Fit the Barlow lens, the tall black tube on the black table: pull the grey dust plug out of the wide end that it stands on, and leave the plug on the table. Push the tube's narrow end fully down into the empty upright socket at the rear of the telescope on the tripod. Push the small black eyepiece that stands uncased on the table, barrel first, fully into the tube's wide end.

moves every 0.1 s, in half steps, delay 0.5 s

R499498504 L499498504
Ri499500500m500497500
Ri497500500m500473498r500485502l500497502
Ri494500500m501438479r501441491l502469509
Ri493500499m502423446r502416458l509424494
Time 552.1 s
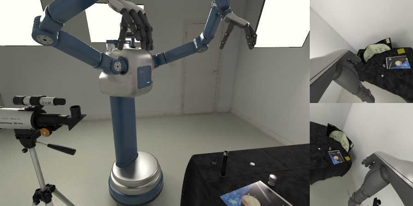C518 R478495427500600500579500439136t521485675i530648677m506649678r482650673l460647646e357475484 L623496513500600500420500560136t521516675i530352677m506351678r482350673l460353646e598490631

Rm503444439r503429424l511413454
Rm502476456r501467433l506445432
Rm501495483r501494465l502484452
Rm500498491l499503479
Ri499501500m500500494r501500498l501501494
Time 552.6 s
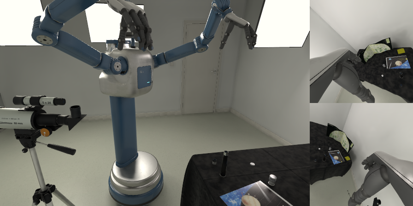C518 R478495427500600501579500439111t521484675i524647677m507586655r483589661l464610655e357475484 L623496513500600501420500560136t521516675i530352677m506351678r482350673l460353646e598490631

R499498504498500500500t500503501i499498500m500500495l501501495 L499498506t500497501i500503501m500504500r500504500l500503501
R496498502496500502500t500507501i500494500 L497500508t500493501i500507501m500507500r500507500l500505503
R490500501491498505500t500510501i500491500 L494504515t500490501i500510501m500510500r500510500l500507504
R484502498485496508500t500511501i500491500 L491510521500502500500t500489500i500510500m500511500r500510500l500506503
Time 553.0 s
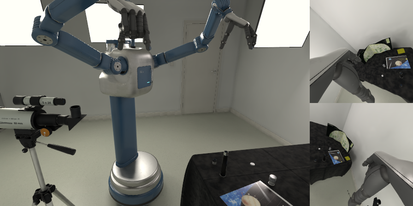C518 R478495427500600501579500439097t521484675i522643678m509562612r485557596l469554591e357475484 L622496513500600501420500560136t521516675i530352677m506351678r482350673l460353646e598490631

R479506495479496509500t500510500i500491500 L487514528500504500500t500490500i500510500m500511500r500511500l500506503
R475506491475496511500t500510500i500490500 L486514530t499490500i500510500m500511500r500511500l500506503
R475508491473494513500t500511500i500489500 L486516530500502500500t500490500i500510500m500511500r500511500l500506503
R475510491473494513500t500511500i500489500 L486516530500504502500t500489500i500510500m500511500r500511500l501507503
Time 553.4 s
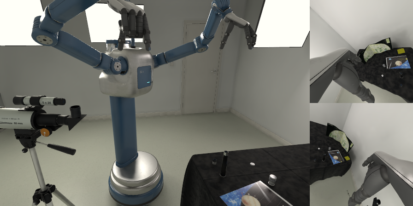C518 R478495426499600499579500439089t522490676i521638678m509562606r486557594l470555585e357474484 L622497514500600500420500560132t522510677i530357678m506356678r482356673l460356648e599490632

R474512489473494513500t500511500i500489500 L484518530500504502500t500489500i500511500m500511500r500511500l501508503
R474512489475496513500t500510500i500489500 L484518530t500489500i500511500m500511500r500511500l500509502
R472510489476496515500t500510500i500489500 L483518528500502500500t500490500i500511500m500511500r500511500l500510501
R473510491474494515500t500510500i500489500 L486516530500504502500t500490500i500511500m500511500r500511500l500510500
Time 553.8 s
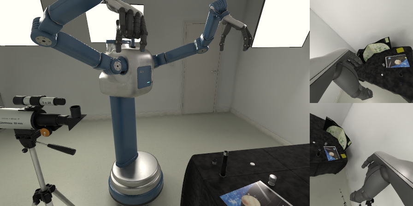C518 R473497423493598484581496442070t522503677i521626678m509562606r486557594l470555585e353477485 L620500518500600500421500561105t521497677i530371678m506370678r482370673l460365652e602494637

R472512489473494513500t500510500i500489500 L486516532500504502500t500490500i500511500m500511500r500511500l500510499
R472512489473494513500t500510500i500489500 L484516530502504502500t500491500i500505500m500505500r500505500l500510500
R472512489473496513500t500510500i500489500 L484518530t500498500i500505500m500505500r500505500l500510500e507510521
R472512489474496515500t500511500i500489500 L483518528500504500500t500493499i500506499m500503499
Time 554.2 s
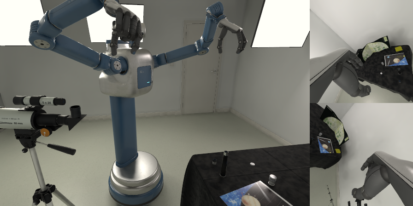C518 R467500419484592464584494446047t522518677i521610678m509562606r486557594l470555585e350481486 L616504524501600500422501563075t521482677i530386678m506386678r482385673l461378656e604497643

R472512489474496515500t499511500i500488500 L486516530t500501500i500502500m500501500r500501500l500501500
R472512489475496513500t500511500i500494500 L486516530500504502500t500498500m500501500r500501500l500501500
R472512489475494513500t500511500i500494500 L486516532t501491499i500504499m500503500
R472512487473494513500t500501499i500497499 L486518530500504502500t502478496i500511498m500506499
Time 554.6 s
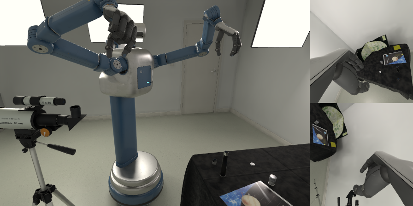C518 R462502415479583449587492451030t522528677i522599678m509562605r486557594l470555585e345488485 L613507529500600500424500565055t521472677i530395678m506396678r482395673l461389655e606500648

R470512490474496515500t501509497i502486496m500500498r500501498l500500498 L484518530t500499500i501500500m499500500
R470514490474496515500t500501500i500498500m500501500r500501500l501500500 L486518530502504500500t499508501i500494501m500497500
R470514490473496513500t500502501m500500501 L484516532i500492501m500496501
R472516487473496513500t499500501m500500501 L484516530
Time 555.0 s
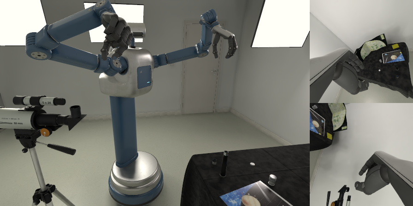C518 R456504411473571434589492455011t521542677i522587678m509562605r486557594l470555585e341497485 L611511534500600500425500567051t521470676i530398678m506398678r482397673l461393655e608503654

R472514487475494513500t500504499i501497499r500500499 L486516530500502502500
R472514485475494513500t500503500i500501500r500500499 L485516528500504502500
R470514486475494513500 L486518530500504500500
R472516487473494513500 L484516530500504500500
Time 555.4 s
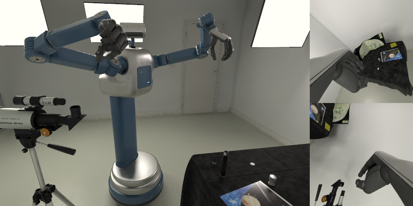C518 R450507407470554422591493460002t522548676i523579677m509562605r486557594l470555584e334497492 L607515540501600500427500568046t522466676i530399678m506399677r483398673l461394655e609506659

R470514488473496513500 L484516530e501506524
R470514486475496511500 L486516530500504502500
R472516483475494511500 L486518530
R474516483475494513500 L486516530500504500500
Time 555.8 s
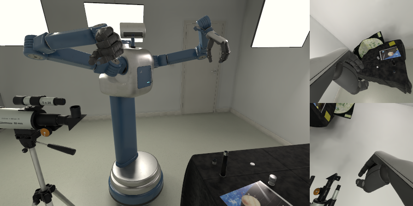C518 R444509403469536412593494464000t522550676i523581678m509562606r486557594l470555585e329494500 L604519545500600500428500570050t521469676i530398678m506398678r483398673l461394655e610509665

R479524480479496511500 L483518528
R485534474483498508500 L486518530
R494542470489498505500 L487516528502502502500
R502546469 L487514524502504502500
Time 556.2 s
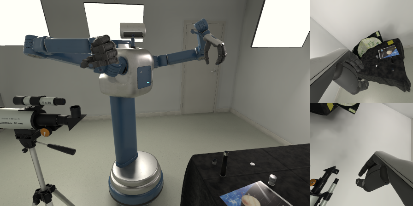C518 R438512399469517406595497469001t522550677i523583678m509562606r486557594l470555585e324495506 L601523550500600500430500571050t521469676i530398678m506398678r483398673l461394655e610511671

R503538475 L490510519
R502526484 L492508517
R501510496
hold
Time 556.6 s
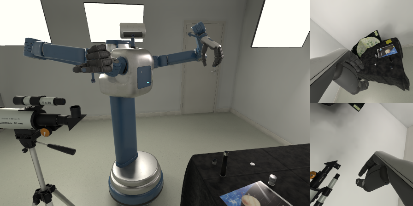C518 R434517393472501404596499472001t522550677i523583678m509562606r486557594l470555585e323499506 L598527556501600500431501572050t521469676i530398678m506398678r483398673l461394655e611513676

hold
hold
R498498502
hold
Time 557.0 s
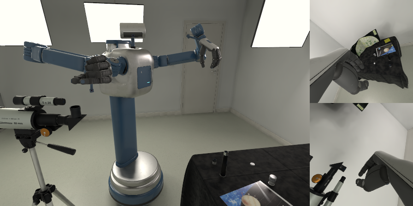C518 R435525388472500404596500472001t522550677i523583678m509562606r486557594l470555585e325502502 L596529559500600500432500573050t521469676i530398678m506398678r483398673l461394655e611515679

hold
R499494506 L499496506
L499496508
hold
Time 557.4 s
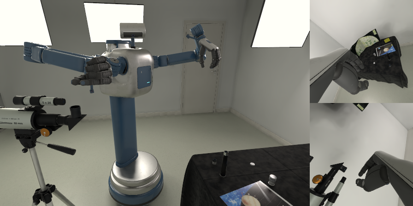C518 R435525388472500404596500472001t522550677i523583678m509562606r486557594l470555585e325502502 L596529559500600501432500573050t521469676i530398678m506398678r483398673l461394655e611515678

R499496504
hold
hold
R498502502500496500500
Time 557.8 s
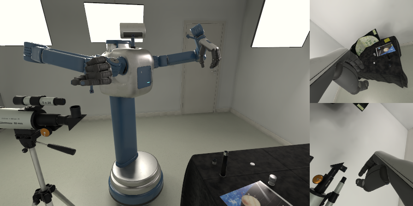C518 R435525388472500404596500472001t522550677i523583678m509562606r486557594l470555585e325502502 L596529559500600501432500573050t521469676i530398678m506398678r483398673l461394655e610514679

R498506500500488500500
R493514495498478502500
R493520491498472502500
R491526489500466502500
R490528487502464500500
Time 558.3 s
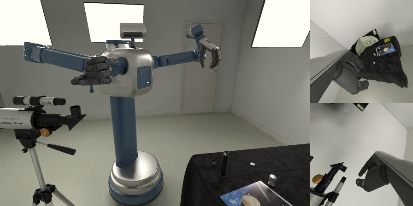C518 R435525388473500404596500473001t522550677i523583678m509562606r486557594l470555585e324501503 L596529559500600501432500573050t521469676i530398678m506398678r483398673l461394655e610514679

R491526489500468500500
R493522491500474502500e483556508
R497518490500476502500e488560502
R497516490502478502500
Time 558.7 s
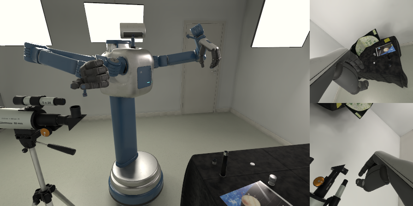C518 R435529386490499400600501490001t522550677i523583678m509562606r486557594l470555585e320504509 L596529560500600501432500573050t521469676i530398678m506398678r483398673l461394655e610514679

R497516488502482500500
R496516486500486500500
R502516482500490500500
R505514477500494502500
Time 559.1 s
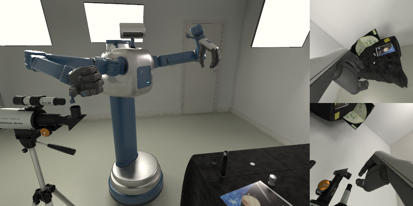C518 R434535383510500401599502510001t522550677i523583678m509562606r486557594l470555585e315516512 L596529559500600501432500573050t521469676i530398678m506398678r483398673l461394655e610514679

R506510481
R503506490500500500500
hold
R498496502
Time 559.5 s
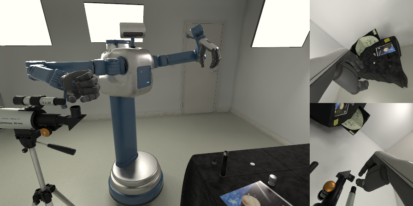C518 R435539379522500402598502522001t522550677i523583678m509562606r486557594l470555585e315531511 L596529559500600501432500573050t521469676i530398678m506398678r483398673l461394655e611514679

hold
hold
hold
hold
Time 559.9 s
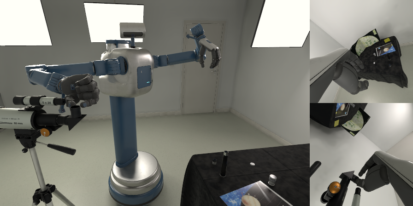C518 R436541376522500402597503522001t522550677i523583678m509562606r486557594l470555585e317534509 L596529559500600501432500573050t521469676i530398678m506398678r483398673l461394655e611514679

hold
R501496506
hold
hold
hold
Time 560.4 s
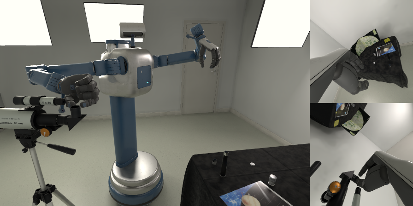C518 R436541376522501402598503522001t522550677i523583678m509562606r486557594l470555585e317534509 L596529559500600501432500573050t521469676i530398678m506398678r483398673l461394655e611514679

hold
R500498500
R500498498
R501498496
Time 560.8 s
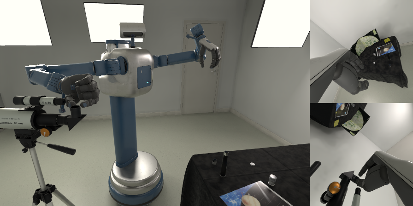C518 R436541377522501402598503522001t522550677i523583678m509562606r486557594l470555585e317533509 L596529559500600501432500573050t521469676i530398678m506398678r483398673l461394655e611514679

R501496496
R502496498
R499496504
hold
hold
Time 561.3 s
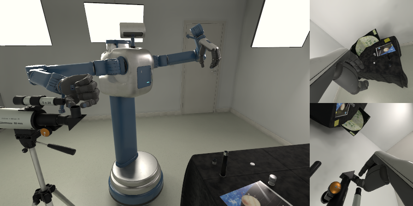C518 R436541375522501402598503522001t522550677i523583678m509562606r486557594l470555585e317534508 L596529559500600501432500573050t521469676i530398678m506398678r483398673l461394655e611514679

hold
hold
hold
Ri500499500
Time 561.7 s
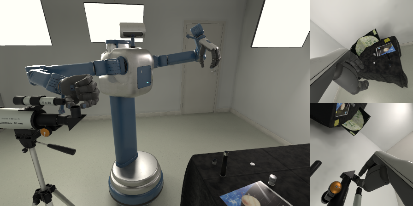C518 R436541375522501402598503522001t522550677i523583678m509562606r486557594l470555585e317534508 L596529559500600501432500573050t521469676i530398678m506398678r483398673l461394655e611514679

Rt499504500i500496500
Rt499505500i500495500
Rt500505500i501495500
Rt500501500i501495500
Rt500503499i500498499
Rt500507498i500495498m500500497r500500498l500500498
R500496502t501510497i501494497m500499495r500500496l501500496
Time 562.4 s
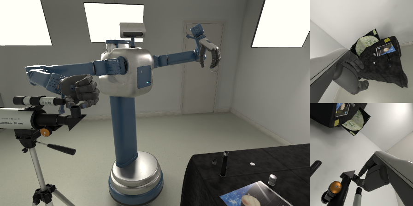C518 R436541375522501402598503522000t521552677i523580678m509562605r486557594l470555585e317534508 L596529559500600501432500573050t521469676i530398678m506398678r483398673l461394655e611514679

Rr500500496
Ri501494498m500500495r500500496l501501496
Rm500500495r500500496l501501496
Rr500500496
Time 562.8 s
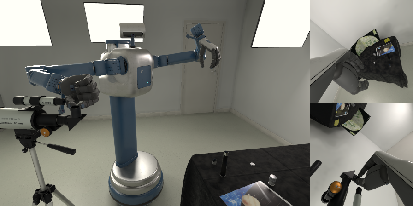C518 R436541375522501402598503522000t521552677i523577678m509562605r486557593l470555584e317534508 L596529559500600501432500573050t521469676i530398678m506398678r483398673l461394655e611514679

Ri501493498m500500496r500501496l500501497
Rm500500496r500501496l500501497
hold
R500496502m500500496r499501496l500501497
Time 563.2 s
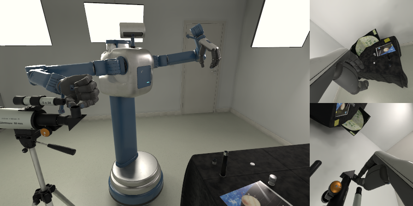C518 R436541375522501402598503522000t521553677i523577678m509562597r486557587l470556578e317534508 L596529559500600501432500573050t521469676i530398678m506398678r483398673l461394655e611514679

hold
Rm500501497r499502498l500501498
hold
Rm500502498r500502499l500501499
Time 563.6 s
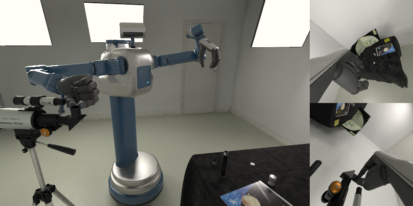C518 R436541375522501402598503522000t521553677i523577678m509562593r486558583l470558575e317534508 L596529559500600501432500573050t521469676i530398678m506398678r483398673l461394655e611514679

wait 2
Rt501506498i501494498m500499502r500499501l500499501
Rt500497500i501503500m500499503r500499503l500499502
Rt499495500i500505500m500499504r500499504l501499503
Rt500496500m500500504r500499504l501499503
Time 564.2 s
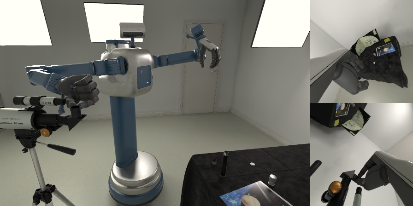C518 R436541375522501402598503522000t521553677i523577678m509564589r486560580l469559572e317534508 L596529559500600501432500573050t521469676i530398678m506398678r483398673l461394655e611514679

Rm500500503l501500503
Rt501499500i499501500m500500503r500500502
R501496504r500500502l501500502
Rt501503500i500497500m500500502r500500502
Rt501508499i501492499
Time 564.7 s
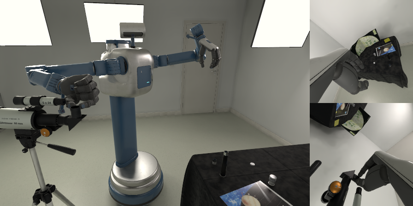C518 R436541375522501402598503522001t521549677i524581678m509563594r486559584l469558575e317534507 L596529559500600501432500573050t521469676i530398678m506398678r483398673l461394655e611514679

Rt501512498i501488498m500500502r500500501l500500501
Rt499511498i502489498r500500501
R500496502
Rt498510498i502491497r500500501
Rt498510497i502491496
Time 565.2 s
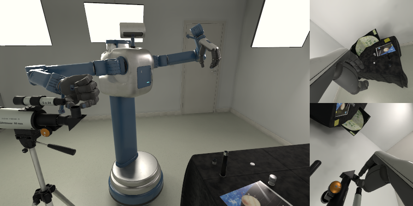C518 R436541375522501402598503522001t522549677i523580678m509563597r486558587l470558578e317534507 L596529559500600501432500573050t521469676i530398678m506398678r483398673l461394655e611514679

R500498502t498511497i503491496m500500501l501500501
hold
Rt498511497i503490497
Rt499511498i502490497r500500501
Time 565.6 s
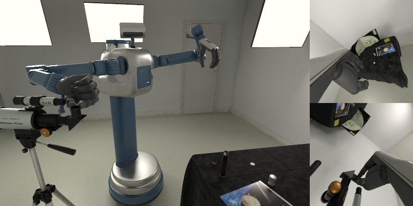C518 R436541375522501402598503522000t521553677i524576679m509563599r486558588l469558579e317534507 L596529559500600501432500573050t521469676i530398678m506398678r483398673l461394655e611514679

R501496504t500511498i502489497
Rt497502500i502498500
R498496502t496499500i504501500
Rt496497500i504502500
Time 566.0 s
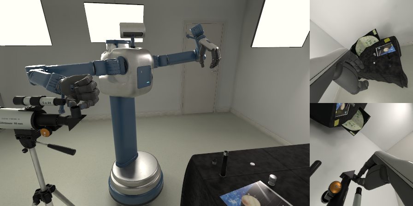C518 R436541375522501402598502522000t518554677i526576678m509563599r486558588l470558580e317534507 L596529559500600501432500573050t521469676i530398678m506398678r483398673l461394655e611514679

R498496502t499496500i502503500
Rt504495500i497504500
Rt509495500i493505500
R500496502t511496500i491504500
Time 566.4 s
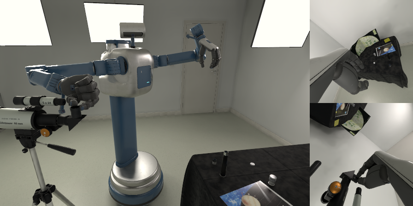C518 R436541375522501402598503522000t512556677i530575679m509563599r486558589l470558580e317534507 L596529559500600501432500573050t521469676i530398678m506398678r483398673l461394655e611514679

Rt508499500i494500500
R501496504t504505499i498495499
Rt501510498i500490498
Rt501512497i501489497
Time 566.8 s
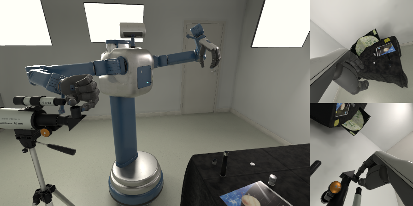C518 R436541375522501402598503522000t515551677i529579678m509563599r486558589l470558580e317534508 L596529559500600501432500573050t521469676i530398678m506398678r483398673l461394655e611514679

Rt498510498
Ri502491497
hold
R500496502
